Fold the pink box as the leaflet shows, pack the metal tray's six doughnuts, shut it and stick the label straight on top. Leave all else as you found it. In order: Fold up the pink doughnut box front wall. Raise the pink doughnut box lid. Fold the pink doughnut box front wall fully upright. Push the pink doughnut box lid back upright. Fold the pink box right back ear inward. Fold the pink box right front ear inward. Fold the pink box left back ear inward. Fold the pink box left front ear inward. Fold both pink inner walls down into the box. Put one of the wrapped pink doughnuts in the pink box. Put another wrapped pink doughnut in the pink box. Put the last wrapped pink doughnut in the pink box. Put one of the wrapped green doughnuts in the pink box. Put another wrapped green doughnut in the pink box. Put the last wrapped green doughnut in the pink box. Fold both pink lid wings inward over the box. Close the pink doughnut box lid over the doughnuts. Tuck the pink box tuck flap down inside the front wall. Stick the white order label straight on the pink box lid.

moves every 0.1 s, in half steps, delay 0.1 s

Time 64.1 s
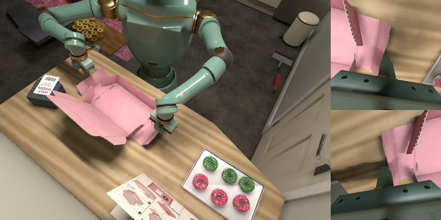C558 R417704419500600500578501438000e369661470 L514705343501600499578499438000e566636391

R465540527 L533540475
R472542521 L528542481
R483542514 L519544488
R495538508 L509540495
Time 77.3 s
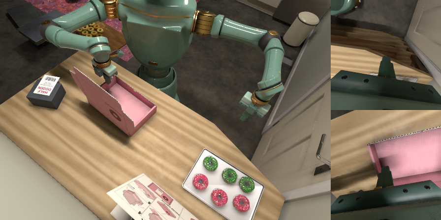C558 R447694402501600500578499438000e386654438 L606695357490599489576500435000e633644433

B502519463
B503524452
L502498502 B504529443
B505533435
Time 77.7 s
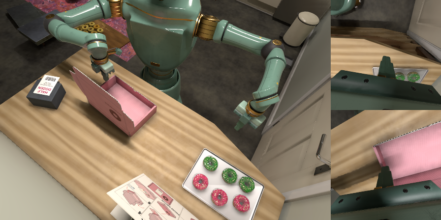C558 R444694408501600500570499429000e387654449 L595695343488599490567501426000e632644418

B506535429
B506537426
B506538426
B506536428
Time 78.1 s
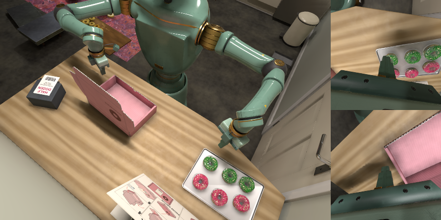C558 R439695418501600500553499415000e392654470 L572695322487599493549501413000e625644387

B506534432
B505531439
B504526448
B503521459
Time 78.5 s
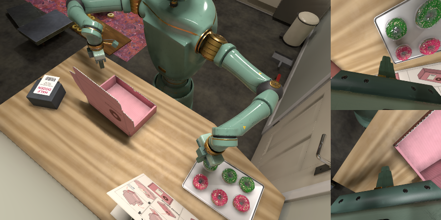C558 R436695428501600500534500406000e402654489 L548695307486599496531501405000e612644360

B502516470
B501509482
hold
hold
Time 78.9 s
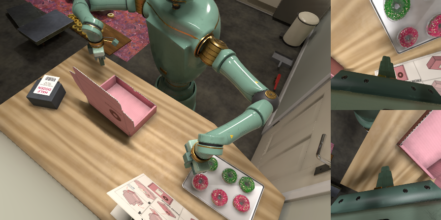C558 R436694432500600500527500404000e407654497 L538695302485599497523501403000e604644348

hold
hold
hold
hold
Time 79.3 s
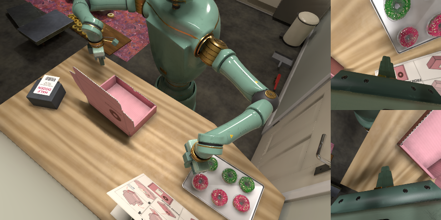C558 R436694432501600500527500404000e407654497 L538695303485599497523501403000e604644348

L521486488500502502540
L547476470497502506540
L569472456497502510540
L575476453497504512540
